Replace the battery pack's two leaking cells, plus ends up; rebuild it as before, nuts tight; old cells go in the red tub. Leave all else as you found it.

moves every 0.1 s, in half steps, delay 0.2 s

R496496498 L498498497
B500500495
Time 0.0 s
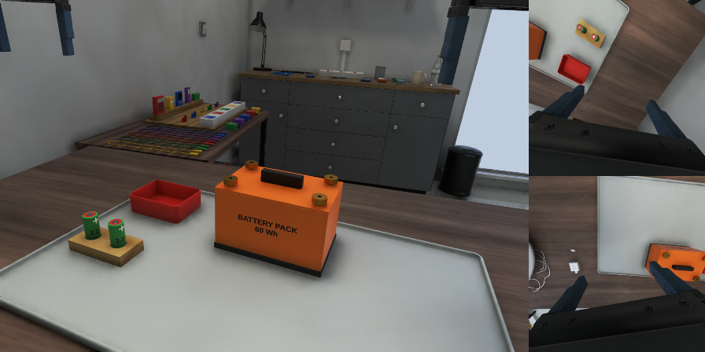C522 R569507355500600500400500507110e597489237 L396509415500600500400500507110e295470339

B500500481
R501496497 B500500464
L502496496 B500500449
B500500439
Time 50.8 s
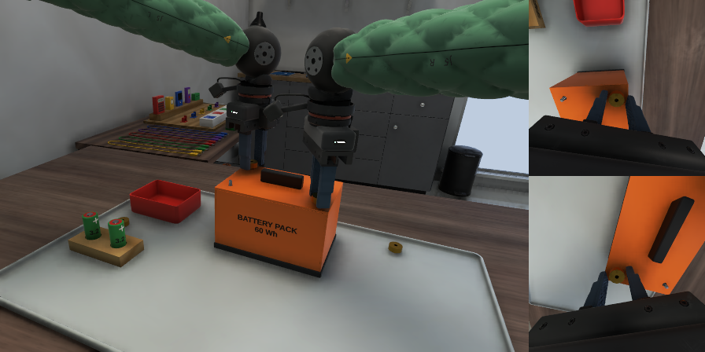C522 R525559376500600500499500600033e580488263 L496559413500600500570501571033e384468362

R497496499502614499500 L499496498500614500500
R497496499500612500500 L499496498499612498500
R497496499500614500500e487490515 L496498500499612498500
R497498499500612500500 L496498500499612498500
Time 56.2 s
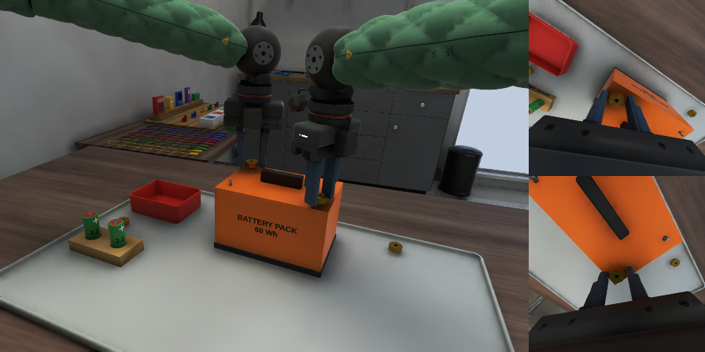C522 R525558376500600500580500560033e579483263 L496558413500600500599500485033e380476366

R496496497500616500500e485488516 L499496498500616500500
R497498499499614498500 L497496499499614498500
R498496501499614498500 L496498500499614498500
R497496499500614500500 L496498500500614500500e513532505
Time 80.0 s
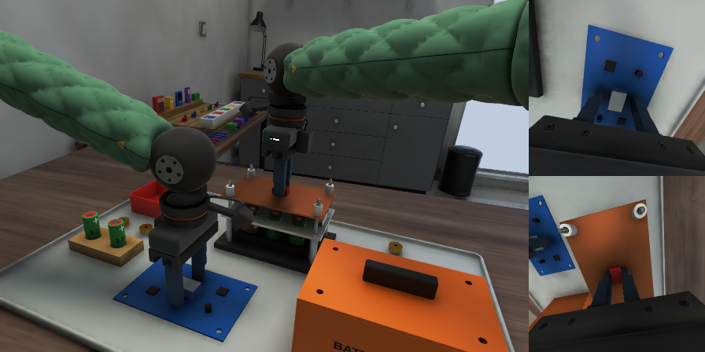C522 R510564395500600500537500593017e566489281 L474591357499600500462499407050e357489371

R527448487 L502420504e495468494
R551458478 L506406508e496460491
R579472465 L520398524e505464491
R593484458 L531402538e519476493
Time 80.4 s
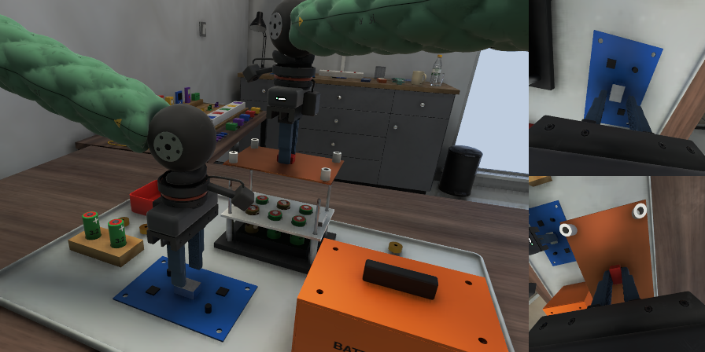C522 R513547394500600500537500593017e567482278 L474581358499600500463499407035e355484370

R607496456 L544410556e535482494
R606508457 L552426568e547490496
R604518457 L559442578
R601524456 L564452583
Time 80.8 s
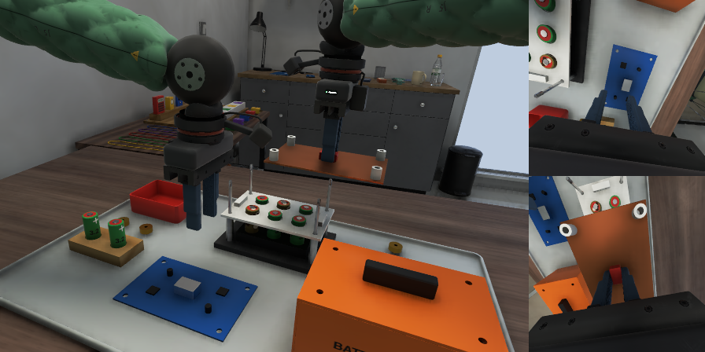C522 R532544386500600500537500593017e576482266 L480561366499600500462499407035e357475368

R596532459e529528459 L561468582502500499500
R594542460e527530463 L559480583
R584552462e522536472 L553496570
R580566464 L544510561
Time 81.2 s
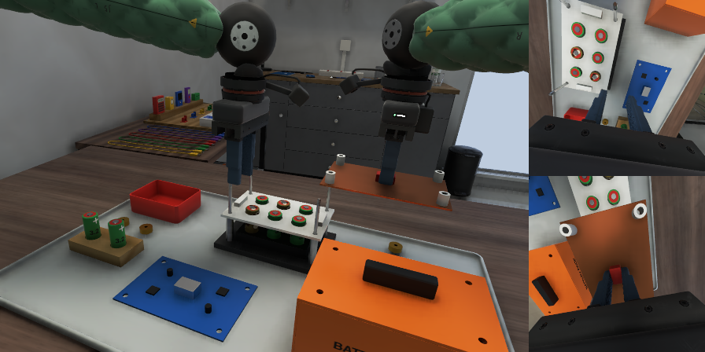C522 R551549378500600500537500593017e585487254 L492552381499600499463499407035e369475367

R568576470 L530524541
R553578477 L516528524
R536576483 L504518509
R521568488e500538513 L497504504501500497500
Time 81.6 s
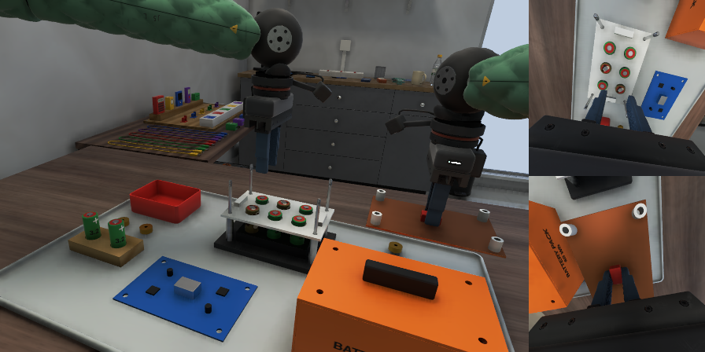C522 R572565370499600500537500593017e590494245 L504553396499600499463499407035e381480366

R508556494e496530515
R501538497e494526520
R499518498e493520523
R499504498e493512519
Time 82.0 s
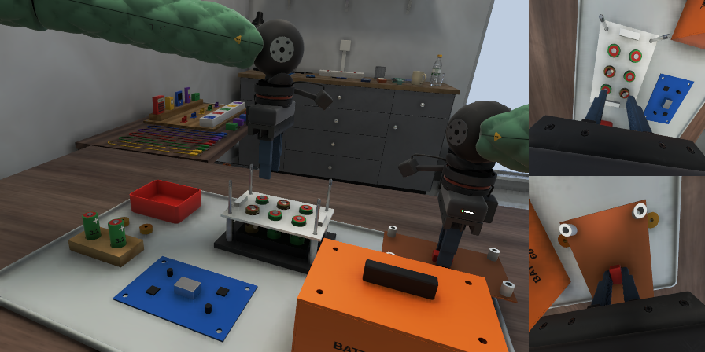C522 R578581368500600500537500593017e592501243 L504556397500600500462500407035e381481367

hold
hold
hold
hold
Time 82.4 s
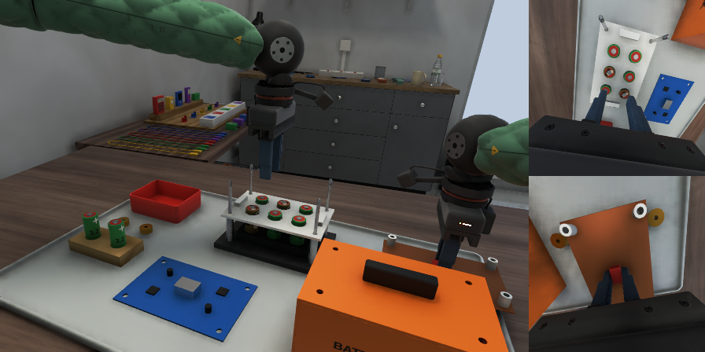C522 R578584367500600500537500593017e592502243 L505556397500600500462500407035e382482367

R496492500
hold
hold
hold
L510512502
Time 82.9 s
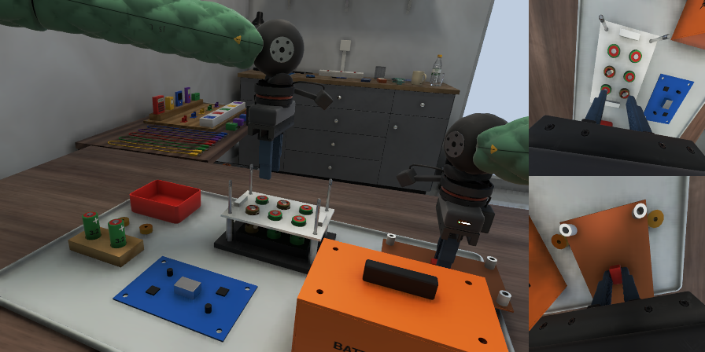C522 R578584368500600500537500593017e592502243 L505556397500600500462500407035e382482367

L521530508
L529548510
L532554511
L523550507
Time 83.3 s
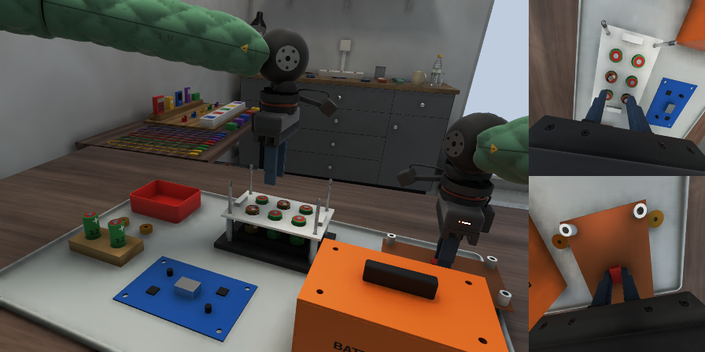C522 R578584368500600500537500593017e592502243 L508560399500600500462500407035e385484367

L511544504e540536496
L503532501e530530497
R496492497 L499520498
L496510497
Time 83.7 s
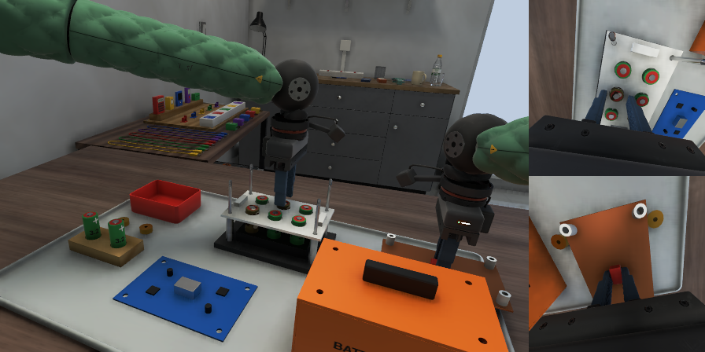C522 R578584368500600500537500593017e592502243 L512571400500600500462500407035e391490366

hold
hold
L497496499500500500483
hold
hold
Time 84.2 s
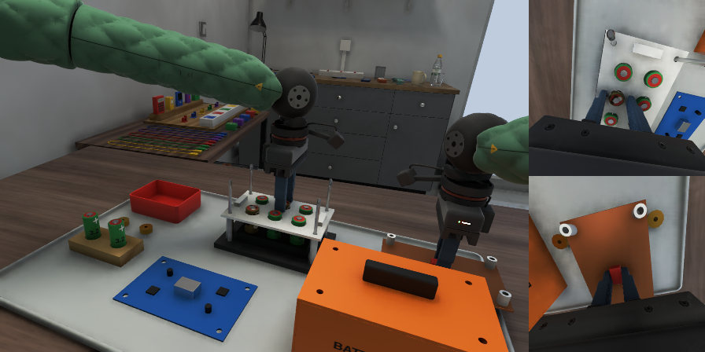C522 R578584368500600500537500593017e592502243 L513574400500600500462500407035e392492367

hold
hold
L497498499500500500492
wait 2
L497472499
L497446499
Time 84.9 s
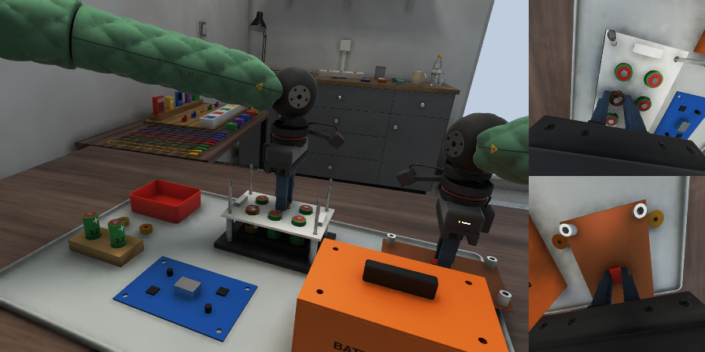C522 R578584368500600500537500593017e592502243 L513574400500600500462500407025e392492367

L497414499
L496402497
L491398500
L484406503
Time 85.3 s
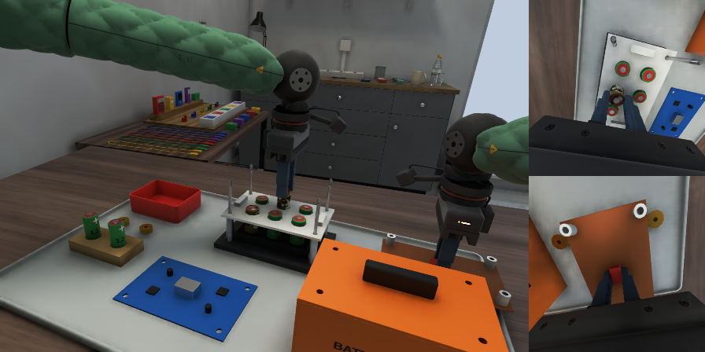C522 R578584368500600500537500593017e592502243 L513565400500600500462500407025e391487366

L464420513
L441434521e470478501
L417452530e450484506
L400466536
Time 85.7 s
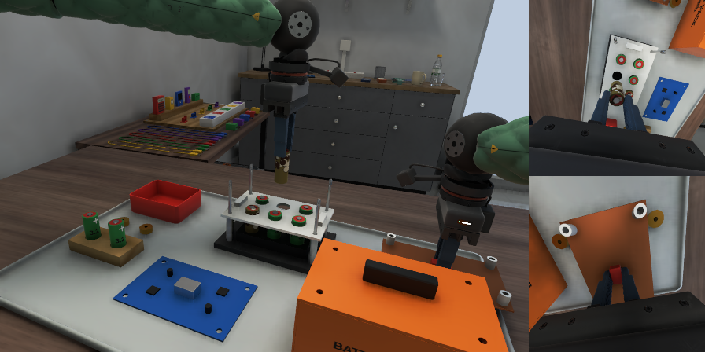C522 R578584368500600500537500593017e592502243 L509545402500600500462500407025e387478365

L392488538
L393500540
L395512539
L395520539e434520509
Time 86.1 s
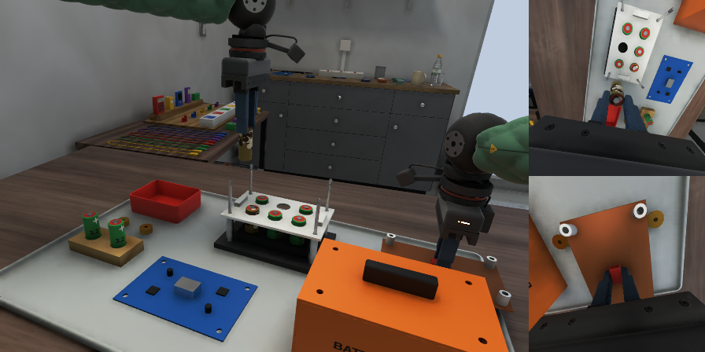C522 R577584368500600500537500593017e592502243 L490539409500600500462500407025e369474367

L396526538
L398530537
L398542537
L404548535
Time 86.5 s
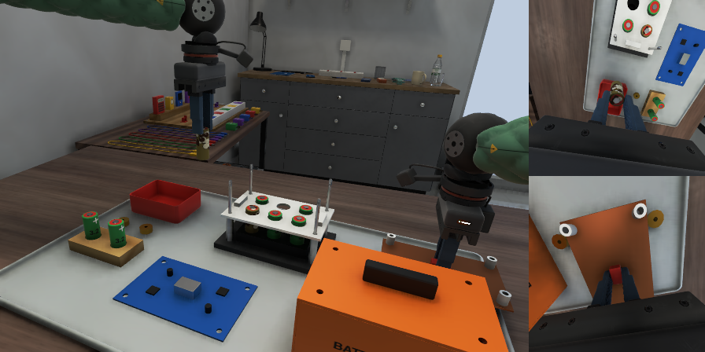C522 R578584368500600500537500593017e592502243 L468543418500600500462500407025e350476368

L412558533e455538504
L422566528
L449570518
L469572508
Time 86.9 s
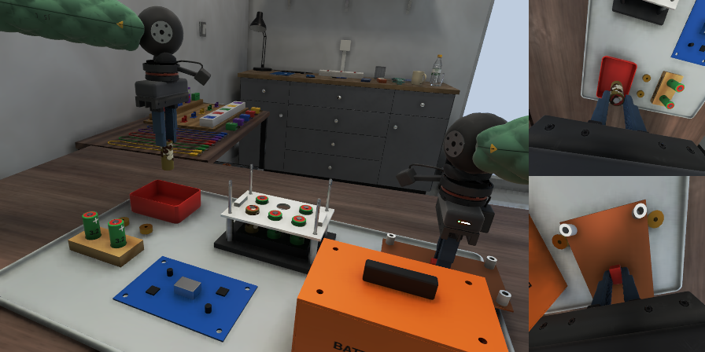C522 R577584368500600500537500593017e592502243 L450552425500600500462500407025e334482368

L486568502
L494558501
L499544498
L499528498
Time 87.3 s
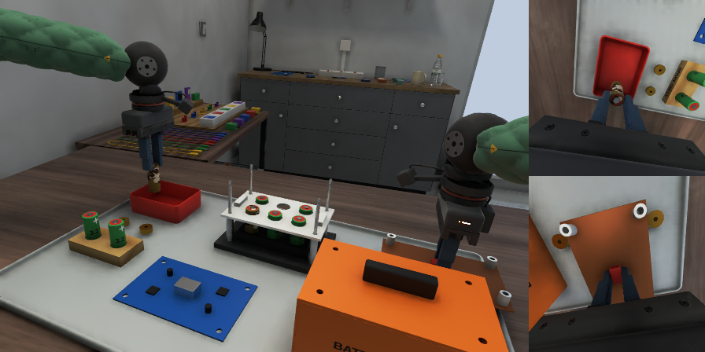C522 R578584368500600500537500593017e592502243 L440569428500600500462500407025e330490369

L496514497e520512506
L497504499500500500510
hold
L499496498
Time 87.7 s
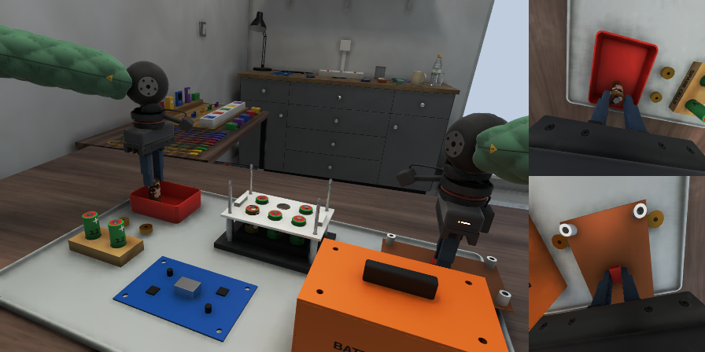C522 R578584368500600500537500593017e592502243 L440577428500600500462500407025e330493370

hold
hold
hold
L497480495500500500505
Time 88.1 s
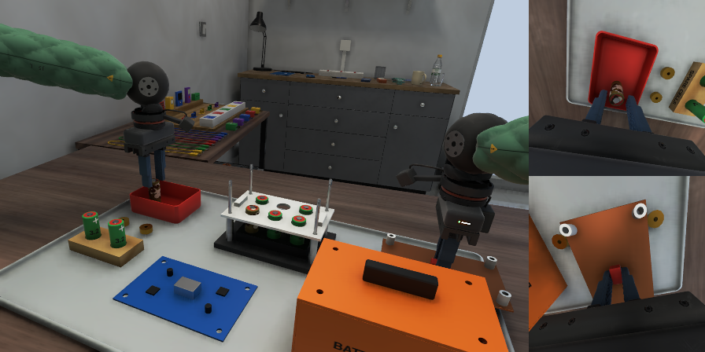C522 R578584368500600500537500593017e592502243 L440577428500600500462500407035e331492370

L497464488
L495458471
L494466450
L493478426
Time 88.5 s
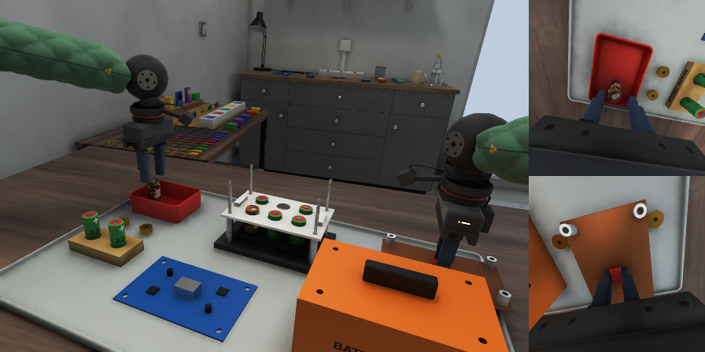C522 R578584368500600500537500593017e592502243 L440573427500600500462500407040e330491369

L492488409
L491496402e480494494
L491502402500500500500e484492494
L493506406
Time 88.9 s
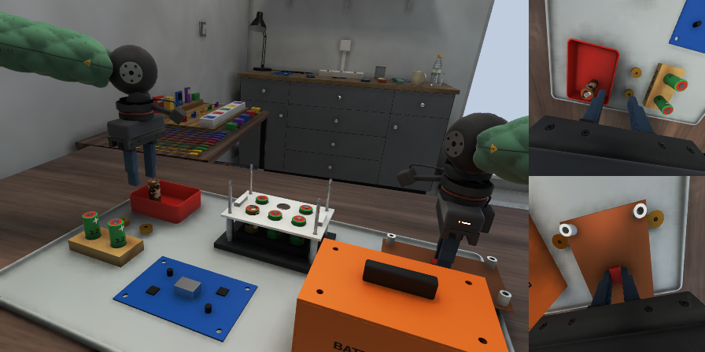C522 R578584368500600500537500593017e592502243 L439569410500600500462500407040e323488367

L493508410
L493508424
L494508436
L496506449e504504503
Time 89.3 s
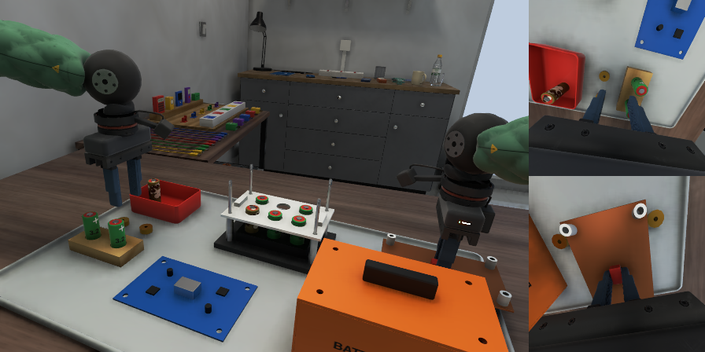C522 R578584368500600500537500593017e592502243 L438571391500600501462500407040e318485365

L495504461e508502503
L496502478
hold
L497498499
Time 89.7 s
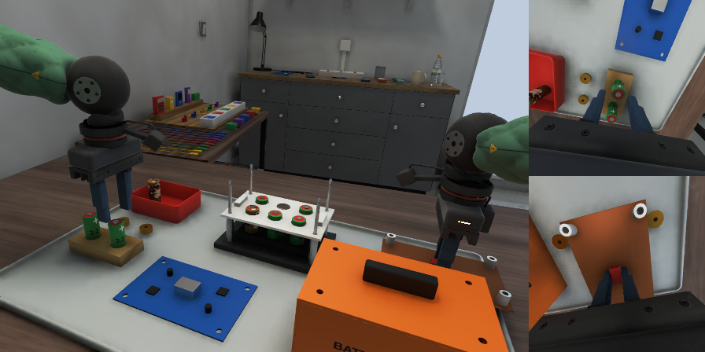C522 R578584368500600500537500593017e592502243 L437572381500600500462500407040e316485364

hold
hold
L498500501
L497504504
L496508502
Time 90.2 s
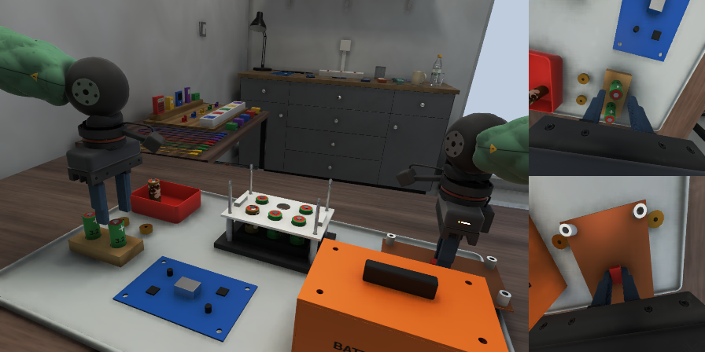C522 R578584368500600500537500593017e592502243 L437573381500600500462500407040e316485364

L497510499
L497508499
L497508499
L499508498
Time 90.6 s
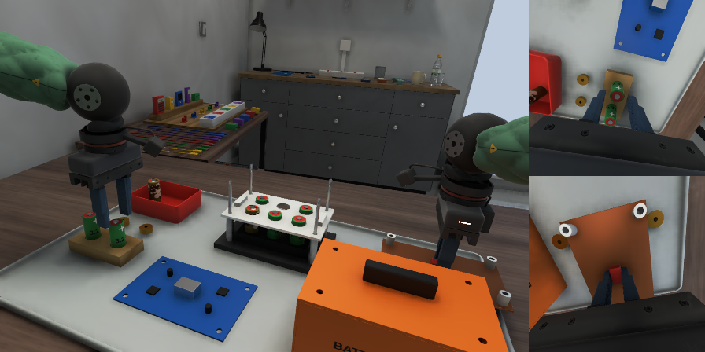C522 R578584368500600500537500593017e592502243 L437575382500600500462500407040e316486365

L499510498
hold
hold
L497498499499500498478
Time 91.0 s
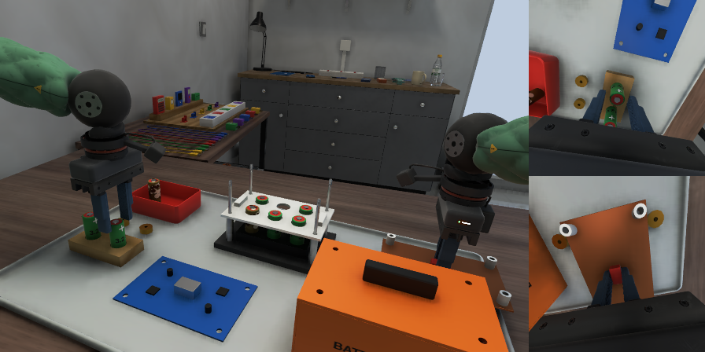C522 R578584368500600500537500593017e592502243 L437577382500600500462500407040e316487365

hold
hold
hold
hold
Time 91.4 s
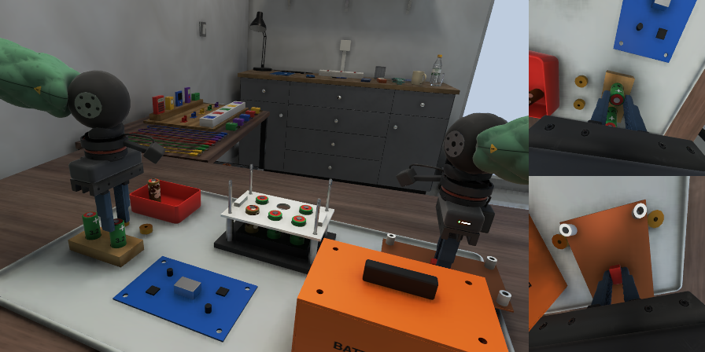C522 R578584368500600500537500593017e592502243 L437577382500600500462500407025e316488365

L496496497500500500491
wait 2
L497472499
L500446500
L510424502e514470498
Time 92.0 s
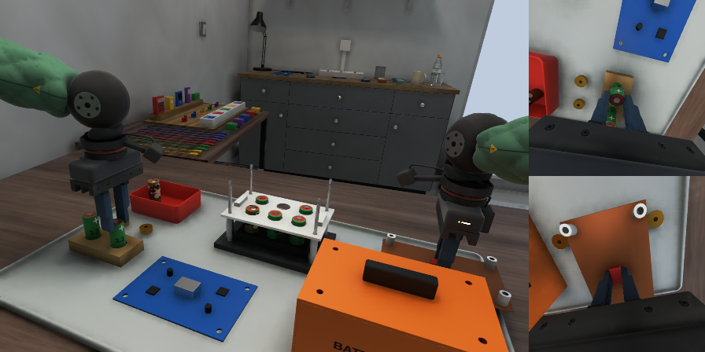C522 R578584368500600500537500593017e592502243 L437577382500600500462500407025e316488365

L520416504e529464500
L542410509
L561418513
L578424520
